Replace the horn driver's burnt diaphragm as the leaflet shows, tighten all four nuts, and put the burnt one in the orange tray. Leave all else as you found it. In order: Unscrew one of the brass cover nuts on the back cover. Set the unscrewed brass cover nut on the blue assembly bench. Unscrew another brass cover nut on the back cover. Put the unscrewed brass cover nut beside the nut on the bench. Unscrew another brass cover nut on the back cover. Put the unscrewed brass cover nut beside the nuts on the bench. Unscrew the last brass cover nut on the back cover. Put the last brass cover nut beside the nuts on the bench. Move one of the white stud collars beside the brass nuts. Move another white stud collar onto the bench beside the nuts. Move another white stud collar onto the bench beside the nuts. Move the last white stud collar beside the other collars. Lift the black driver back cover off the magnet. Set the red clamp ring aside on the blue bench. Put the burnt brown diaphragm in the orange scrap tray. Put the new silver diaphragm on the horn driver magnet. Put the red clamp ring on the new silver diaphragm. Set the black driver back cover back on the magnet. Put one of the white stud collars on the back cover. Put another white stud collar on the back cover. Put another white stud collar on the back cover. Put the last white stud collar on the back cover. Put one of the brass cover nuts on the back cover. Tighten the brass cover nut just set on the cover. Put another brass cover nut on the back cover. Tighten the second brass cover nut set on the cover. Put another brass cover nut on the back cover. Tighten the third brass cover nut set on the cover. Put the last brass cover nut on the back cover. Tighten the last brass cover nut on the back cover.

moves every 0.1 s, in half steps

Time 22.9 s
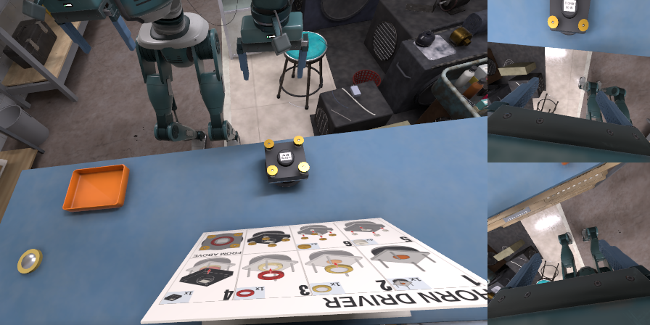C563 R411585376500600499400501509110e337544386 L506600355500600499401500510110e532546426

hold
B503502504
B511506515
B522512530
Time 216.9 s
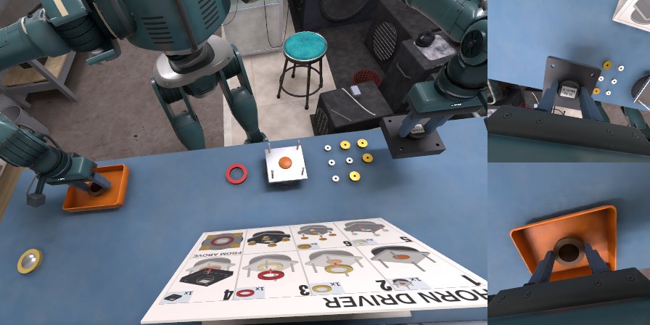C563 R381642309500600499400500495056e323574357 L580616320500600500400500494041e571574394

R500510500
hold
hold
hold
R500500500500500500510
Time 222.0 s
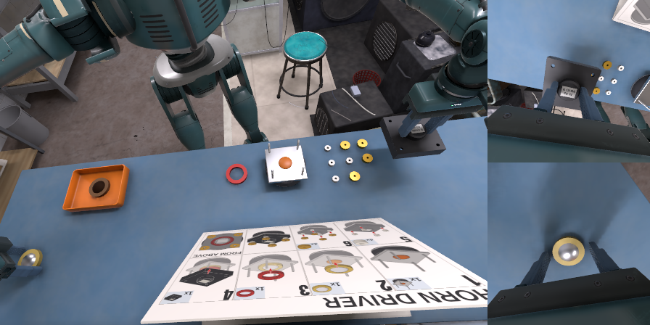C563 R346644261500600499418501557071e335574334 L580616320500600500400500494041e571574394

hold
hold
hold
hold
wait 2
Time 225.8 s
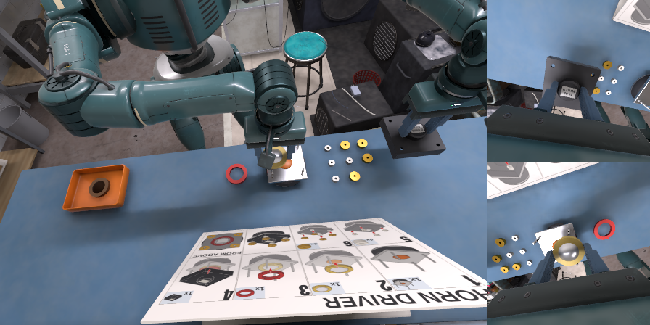C563 R508621315500600499400500498056e432564313 L580616320500600500400500494041e571574394

R537530511
R511544501
R499544498
R499532498
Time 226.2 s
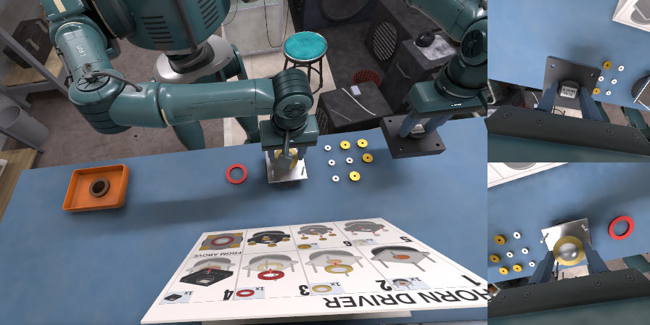C563 R513629316500600499400500496056e437569316 L580616320500600500400500494041e571574394

R500520500
hold
R499502498
hold
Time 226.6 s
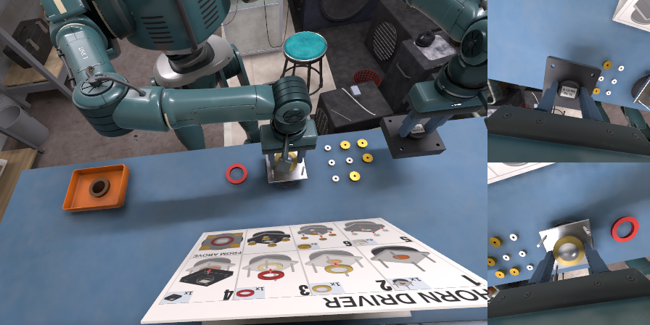C563 R513632316500600499400500496056e437570316 L580616320500600500400500494041e571574394

hold
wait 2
R500500503
R500502503
R500506503
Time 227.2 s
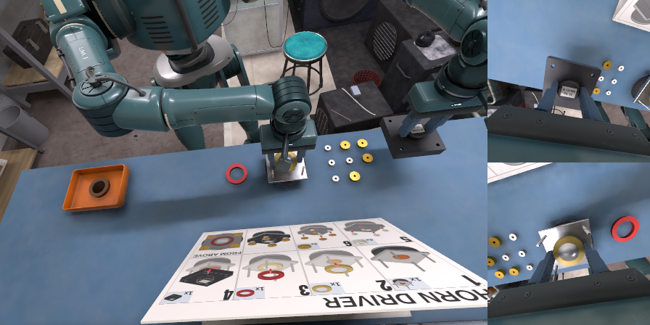C563 R512632316500600499400500496056e437570316 L580616320500600500400500494041e571574394

R500510500
R500510500
R500510500
R501510502
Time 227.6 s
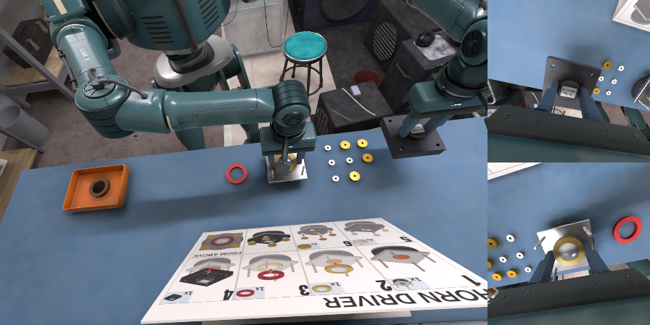C563 R512634316500600499400500496056e437571316 L580616320500600500400500494041e571574394

R500506500
R500504500
hold
hold
R500500500
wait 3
R500500500500500500512
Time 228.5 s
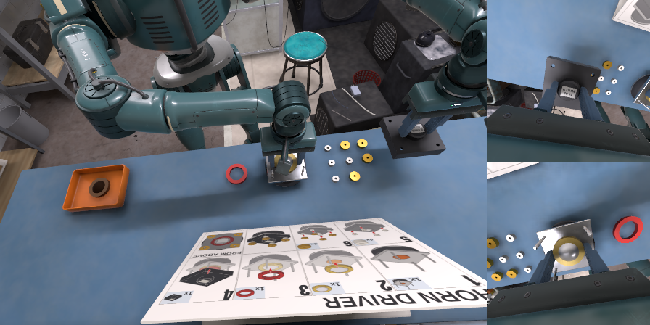C563 R513634316500600499400500496056e438571316 L580616320500600500400500494041e571574394

hold
hold
hold
hold
R500490500
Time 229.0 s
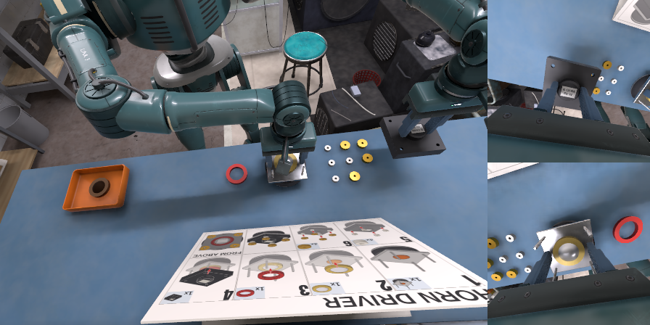C563 R513634316500600499400500496068e438571316 L580616320500600500400500494041e571574394

R500476500
R500454500
R497438500500500500504
R473448499
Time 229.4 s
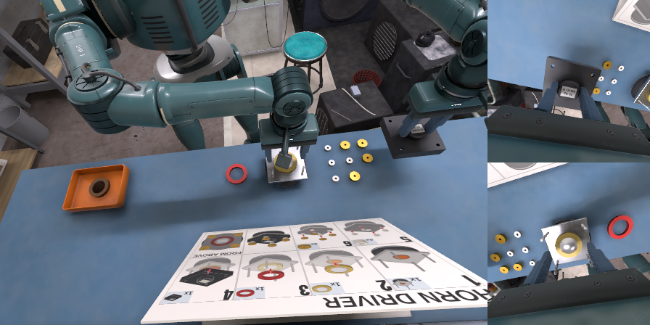C563 R512625317500600499400500496070e437567316 L580616320500600500400500494041e571574394

R444468494
R411488492
R391498493
R394522493
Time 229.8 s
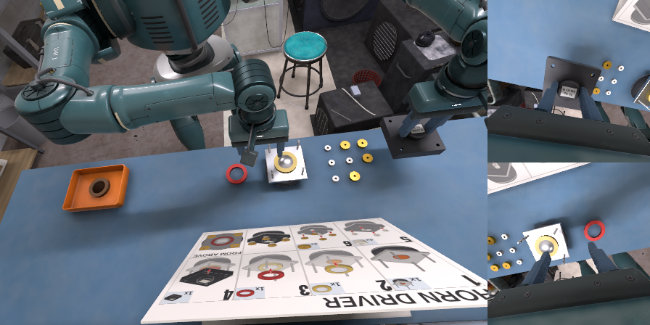C563 R495621315501600498400501496072e420563308 L580616320500600500400500494041e571574394

R410548493
R438570496
R463576499
R483566501
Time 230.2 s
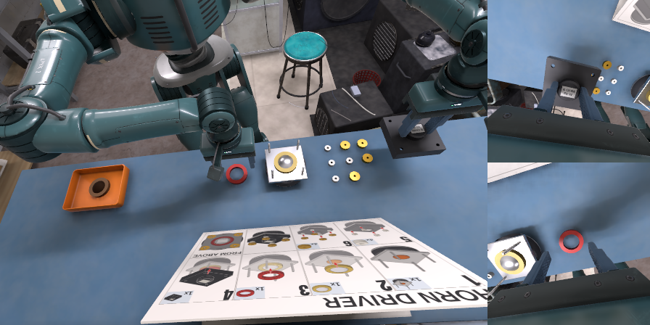C563 R481634314501600498400501496072e407570305 L580616320500600500400500494041e571574394

R493544501
R499524498
R500510500
R500504500
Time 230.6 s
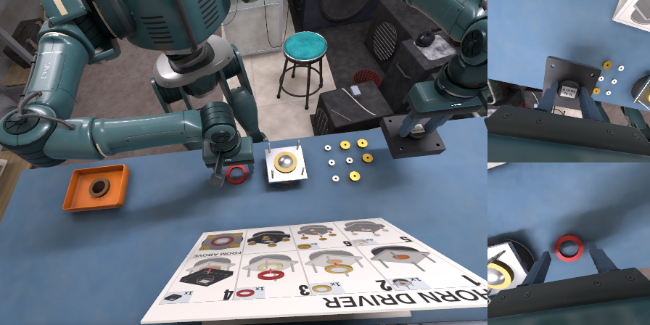C563 R480641314500600499400500496072e406573305 L580616320500600500400500494041e571574394

hold
hold
hold
R500502500
R500506500
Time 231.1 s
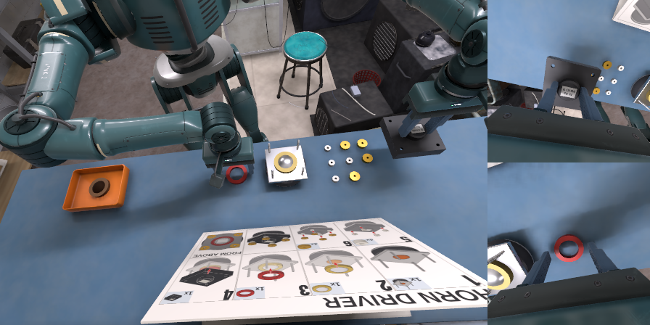C563 R480641314500600499400500496072e406573305 L580616320500600500400500494041e571574394

R500510500
R500512500
R500512500
R500510500
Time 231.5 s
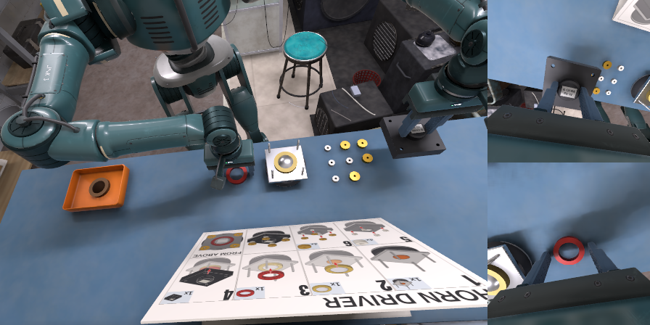C563 R480644314500600499400500496072e407574305 L580616320500600500400500494041e571574394

R500506500
hold
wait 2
R501500502500500500475
hold
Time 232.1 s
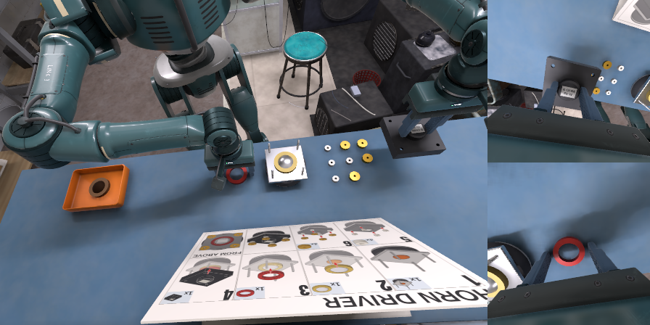C563 R480644314500600499400500496067e407575305 L580616320500600500400500494041e571574394

R500500500
hold
hold
hold
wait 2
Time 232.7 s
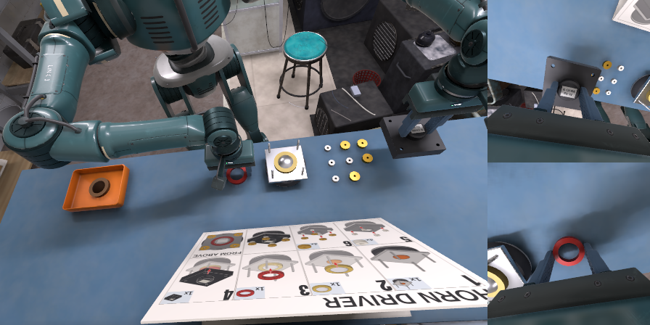C563 R480644314500600499400500496056e407575305 L580616320500600500400500494041e571574394

R500486500
R500470500
R500452500
R503438500
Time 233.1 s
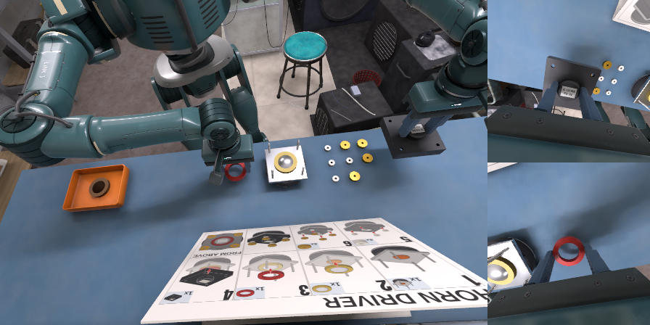C563 R480639314500600499400500496056e406572305 L580616320500600500400500494041e571574394

R517424499e511454504
R535422502
R562436504
R585458506
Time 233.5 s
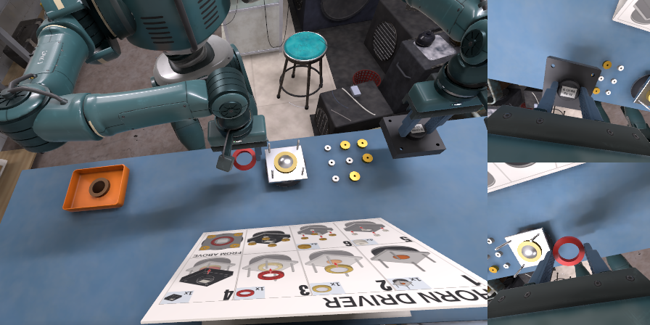C563 R490622315500600499400500496056e413564307 L580616320500600500400500494041e571574394

R599480508
R600496506
R586508505499498498500
R565516504
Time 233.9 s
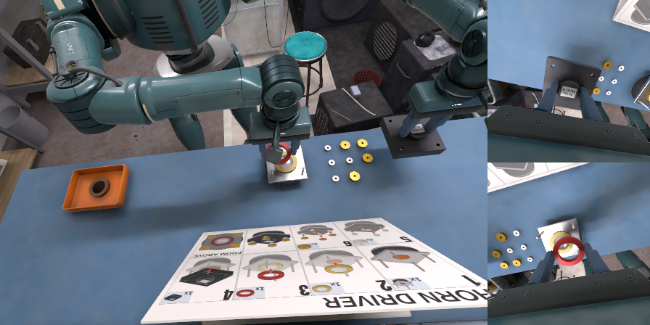C563 R510621316500600499400500495056e433564314 L580616320500600500400500494041e571574394

R535526502
R511536501
R500536500
R497528500
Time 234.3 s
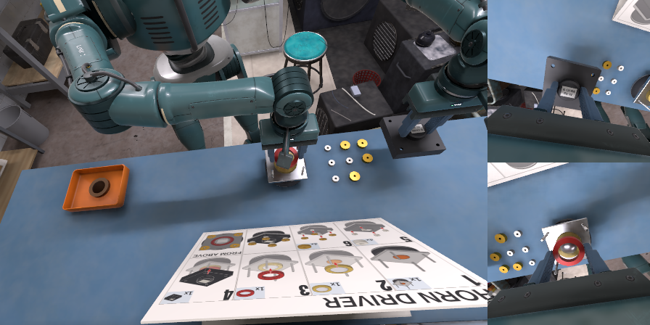C563 R513628316500600499400500495056e437568316 L580616320500600500400500494041e571574394

R499514498
R500506500
hold
hold
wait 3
